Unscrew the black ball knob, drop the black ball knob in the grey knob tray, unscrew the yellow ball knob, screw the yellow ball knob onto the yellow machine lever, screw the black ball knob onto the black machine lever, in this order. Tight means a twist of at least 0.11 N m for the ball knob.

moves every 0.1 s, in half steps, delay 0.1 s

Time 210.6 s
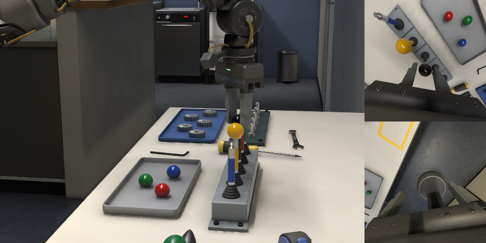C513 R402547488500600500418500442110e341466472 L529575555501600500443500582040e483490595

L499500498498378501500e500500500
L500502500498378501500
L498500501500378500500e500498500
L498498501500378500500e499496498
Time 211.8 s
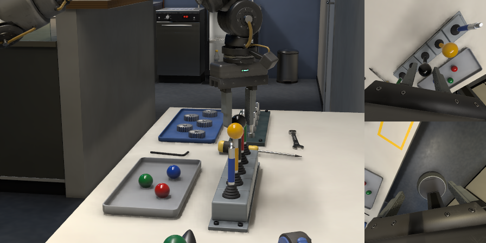C513 R401547488500600500418500442110e341466472 L529575555500600500405500468040e482487594

L500500500500620500500
L500500500500622500500
L498500501500624500500
L500500500502624499500
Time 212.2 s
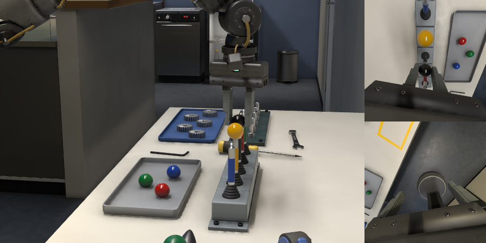C513 R401547488500600500418500442110e341466472 L529575555500600500412500548031e480483591

L500500500502622499500
L500500500500622500500
L500500500500622500500e493490492
L500500500502624499500e497498497
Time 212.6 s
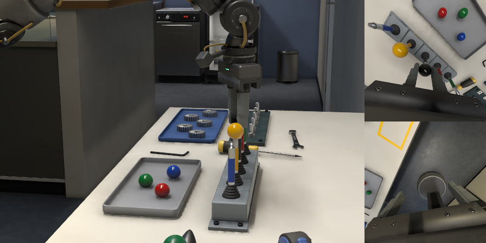C513 R401547488500600500418500442110e341466472 L529575555500600500477500597031e477479588

L500500500502622499500e500500500
L500500500500620500500e499500498
L499500498500620500500e500500500
L499500498500622500500e499500498
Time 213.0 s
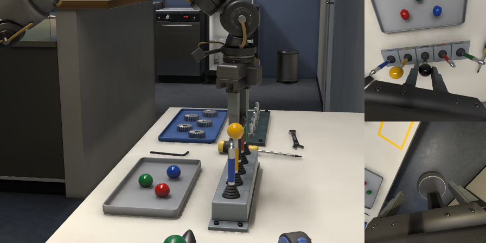C513 R401547488500600500418500442110e341466472 L529575555501600500557500582031e477478588

L499500498500624500500e501500498
L499500498500624500500e499498498
L499500498500622500500e502502499
L499500498502622499500e502502499
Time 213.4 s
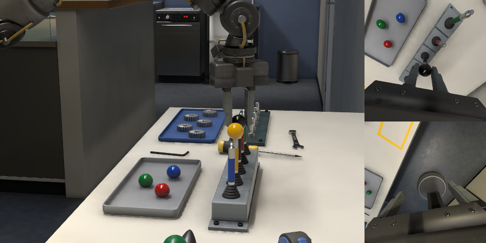C513 R401547488500600500418500442110e341466472 L529575555501600500599499513031e476478588

L499500498502622499500e502502499
L498500499501622502500e499498496
L498500499501624502500
L498500499501622502500
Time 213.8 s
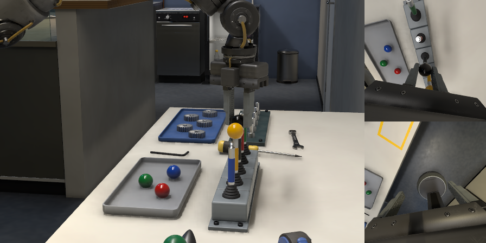C513 R401547488500600500418500442110e341466472 L529575555501600500576500435031e477478587

L500500500500616500500
L500498500500578500500
L500498500500534500500
hold
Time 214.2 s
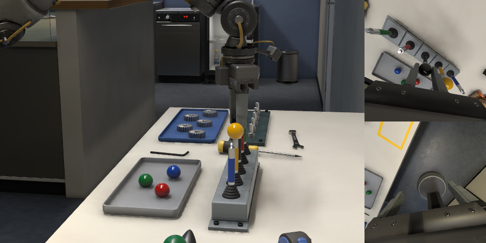C513 R401547488500600500418500442110e341466472 L529575555500600500522500402031e474475584

hold
hold
L500498500500500500521
hold
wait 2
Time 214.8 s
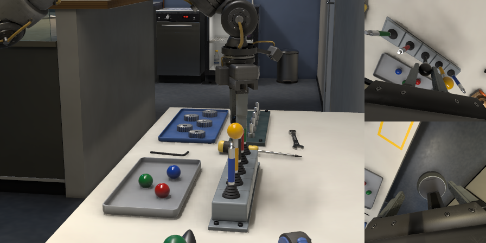C513 R401547488500600500418500442110e341466472 L529575555500600500521500402039e474475583

hold
hold
L498482501500494500500
L496450501500482500500
L492418500499474498528e476460518
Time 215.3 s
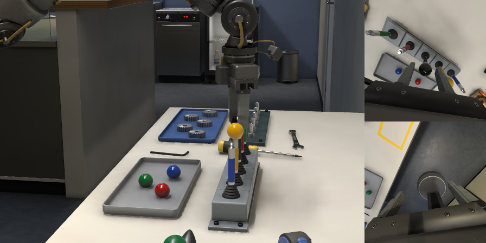C513 R402547488500600500418500442110e341466472 L529574555500600500522500402052e474475584

L485400505500470500500e472456525
L477398507500470500500e473456529
L470406511500470500500e472456532
L471432509500476500500e478468525
